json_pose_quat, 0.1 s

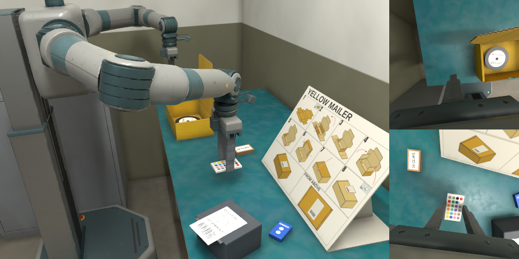R 514 -449 74, 0 0 -100, 4 -100 0, 51. L 477 230 143, 0 0 -100, 1 -100 0, 0. Base. Camera 232 -1268 612, 20 88 -44, 97 -24 -5
{"right": {"position": [0.514, -0.449, 0.074], "rotation": [0.000, 1.000, 0.022, 0.001], "gripper": 0.051}, "left": {"position": [0.477, 0.230, 0.143], "rotation": [0.002, 1.000, 0.003, -0.002], "gripper": 0.000}, "base": [0.000, 0.000, 0.000]}

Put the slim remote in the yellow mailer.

{"right": {"position": [0.513, -0.445, 0.095], "gripper": 0.040}, "left": {"position": [0.476, 0.230, 0.144], "rotation": [0.003, 1.000, 0.003, -0.001]}}
